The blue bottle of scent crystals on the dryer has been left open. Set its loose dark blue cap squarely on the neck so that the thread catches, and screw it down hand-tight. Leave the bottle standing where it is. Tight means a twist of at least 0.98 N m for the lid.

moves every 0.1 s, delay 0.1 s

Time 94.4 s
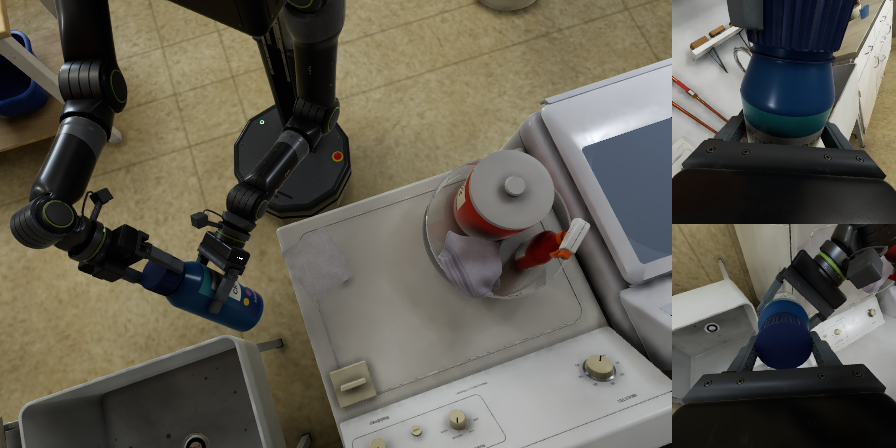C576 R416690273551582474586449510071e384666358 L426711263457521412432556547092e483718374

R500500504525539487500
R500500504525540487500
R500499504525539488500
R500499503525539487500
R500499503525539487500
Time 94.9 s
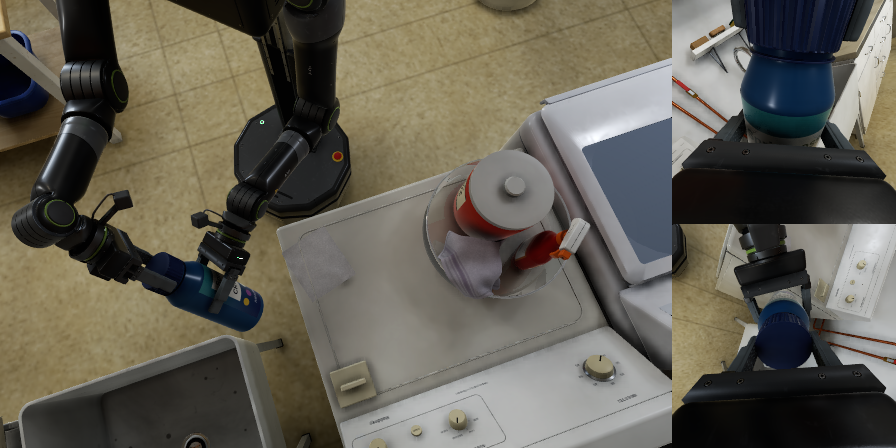C576 R416690273551582473554446436071e384667358 L426711263457521412432556547092e483719374

R500499504525539487500
R500499504525539487500
R500499504525539487500
R500499503524538488500
R500499503521534489500
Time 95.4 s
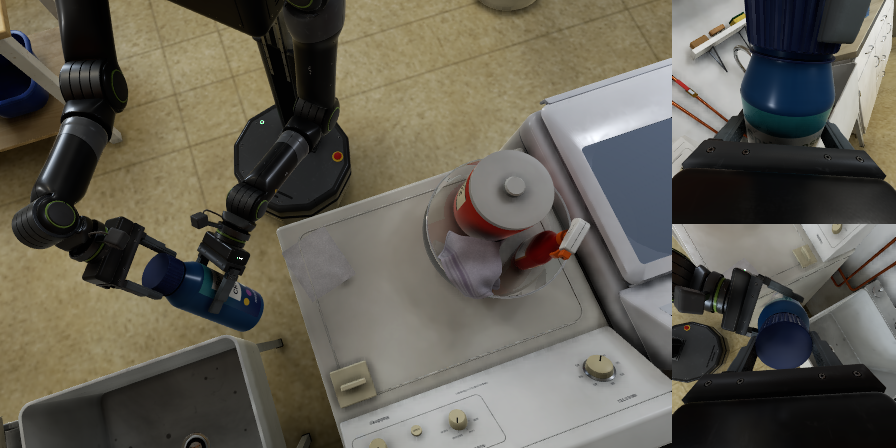C576 R415690273550582474479482404071e384666358 L426711263457521412432556547092e483718374

R500498503518529490500
R500498503515524492500
R501498503512520493500
R501499503510516494500
R501499503508513495500
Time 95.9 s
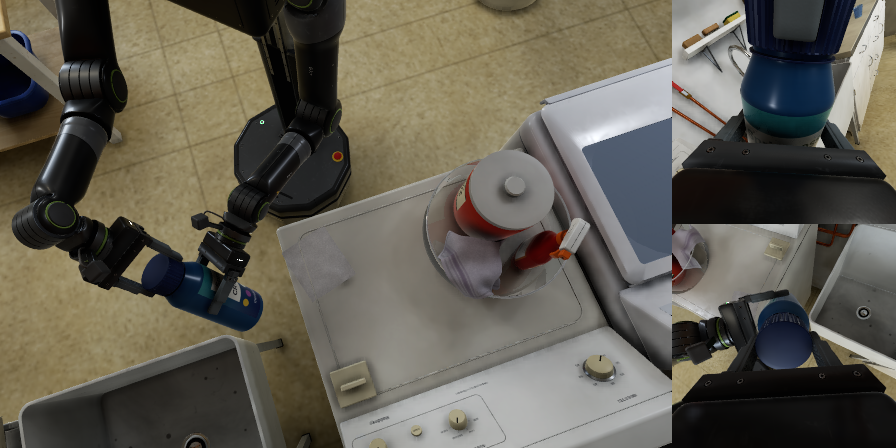C576 R415690273550583474436515424071e384666358 L425711263454524414434556551092e484718372

R500498503506510496500
hold
hold
R500499502503505498528
hold
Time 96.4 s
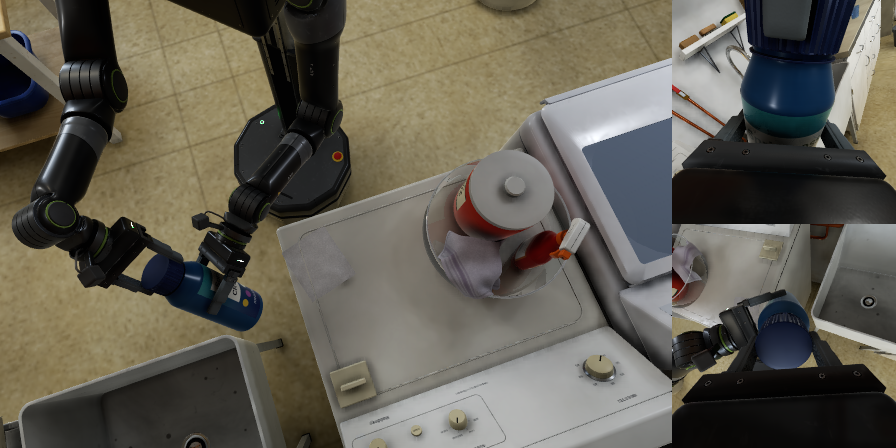C576 R415690273549583475431520431071e384666358 L425711263453524415435555552092e485718372

hold
R500499503502504498500
hold
hold
R499497503
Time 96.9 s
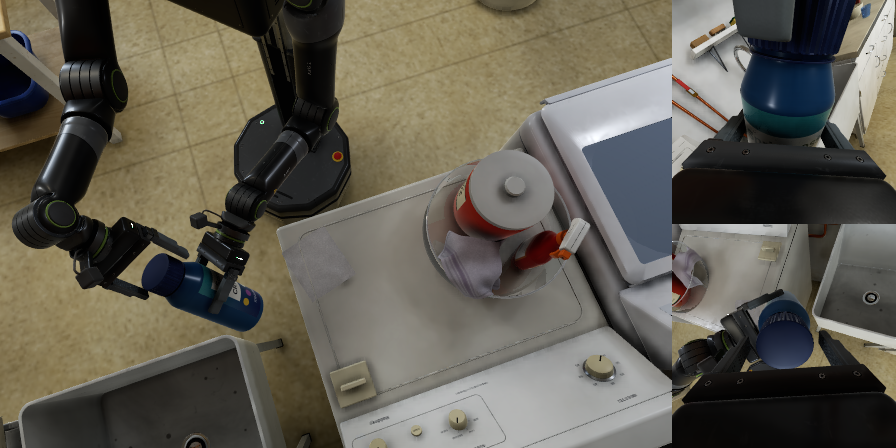C576 R416690273550583474428523434099e384666358 L425711263458521412432556547093e482718374

R493487507
R486478513
R482474520
R482476525 L501498502500499501500
R485483528 L515497497500495503500
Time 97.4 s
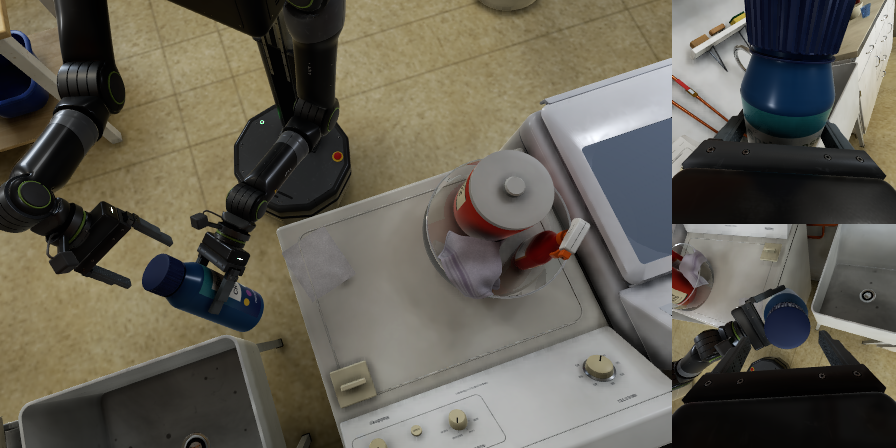C576 R410681279550583474428523434099e382668359 L426711262458521412432556547092e483718374

R491490526 L530495492500491506500
R496496516 L538494490499488508500
R500499507 L541495489499485509500
L539495490500484510500
L535494491500484510500
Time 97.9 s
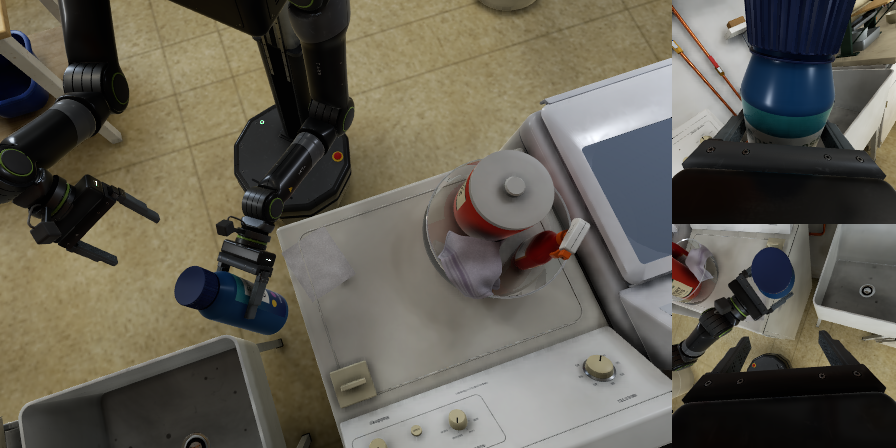C576 R406677287550583474428523434099e380674362 L444709257474516405416545530093e491718373

L533494492499484510500
L533495492499484510500
L534496493500484510500
L534496493500484510500
L534497492500484510500
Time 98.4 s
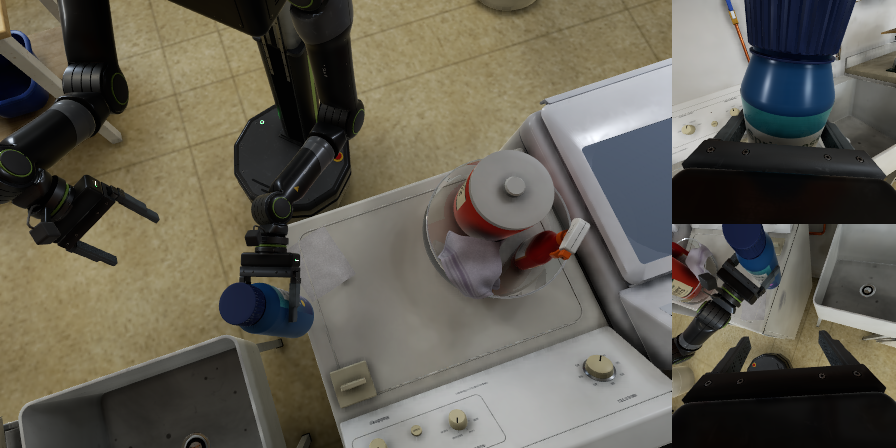C576 R406678287550583474428523434099e380674362 L463707252501513401404528503093e497717370

L535498492500484510500
L536498493500484510500
R499499502 L537500493500484510500
L540504492500484510500
L542509492500485509500
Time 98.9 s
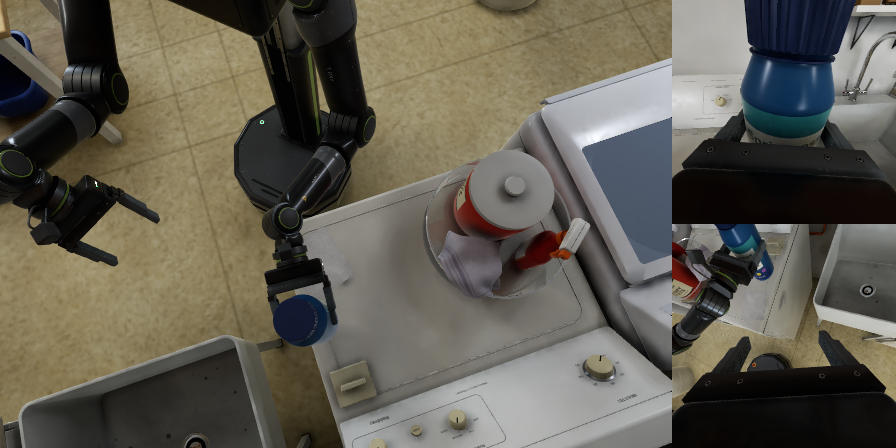C576 R406678287550583474428523434099e380674362 L484707248528516405404508473093e503714363

L538518492500489506500
L531524493500494503500
L520526497
L510526500
L503520501
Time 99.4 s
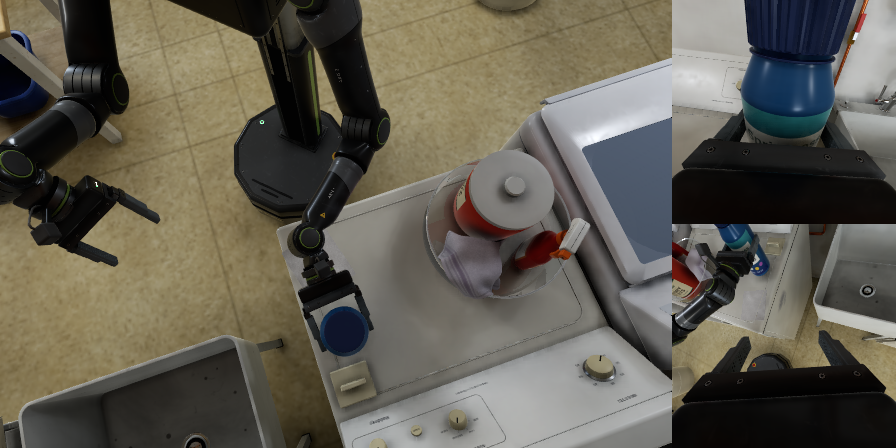C576 R406678287550583474428523434099e380674362 L501719243539518410408500460093e511711360

L500513502
L499506502
hold
L500500501
hold
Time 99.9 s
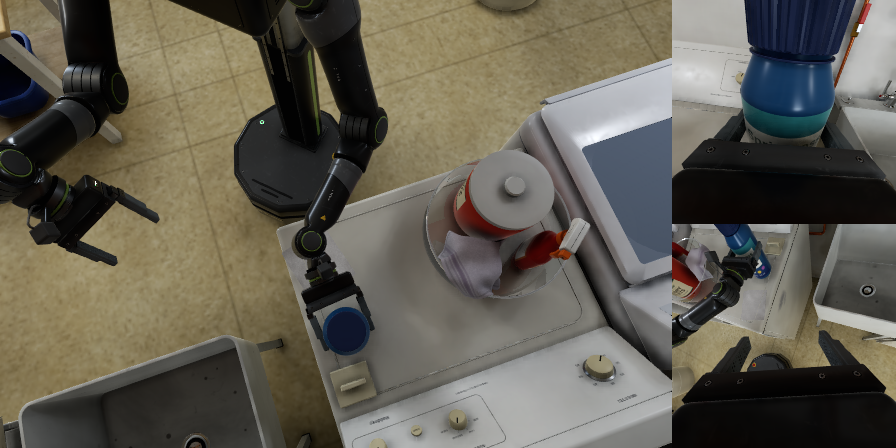C576 R406678287550583474428523434099e380674362 L501724244539518410408500460093e510712361

hold
hold
R500499501
R500499500
hold
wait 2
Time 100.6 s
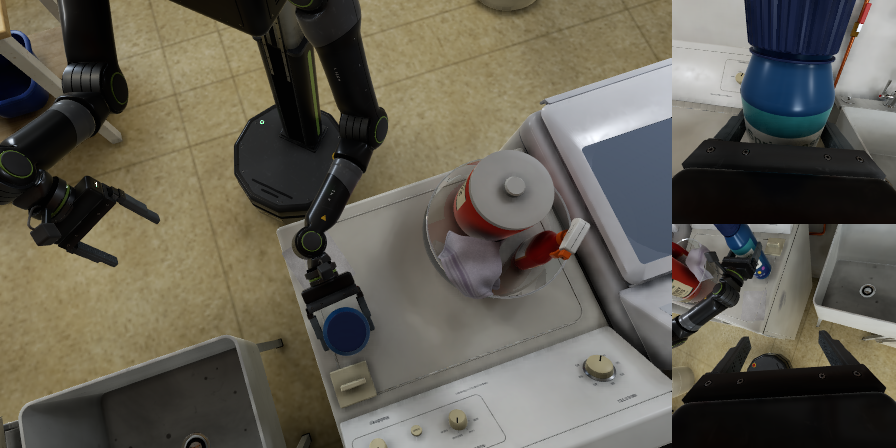C576 R406678287550583474428523434099e380673362 L501724243539518410408500460092e510712360

L499500501500500500517
hold
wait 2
L500498502
hold
L497497510
